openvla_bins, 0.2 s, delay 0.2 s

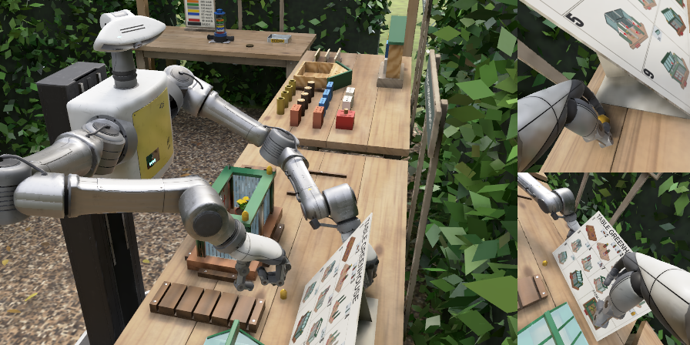R 7 227 1008, 1 87 49, 97 -13 22, 19, tips 16 26 122, 17 76 123, 7 47 80, -11 44 71. L 260 301 1353, 1 88 48, -51 -41 75, 4, tips 17 -36 122, 19 -66 123, 7 -47 80, -11 -43 71. Base. Camera 926, -1 -88 -48

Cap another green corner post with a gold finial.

128 128 128 128 128 128 47 128 128 128 128 128 128 128 128 128 128 128 128 125 105 125 128 129 128 0 128 128 128 128 128 128 128 128 126 128 128 126 128 128 128
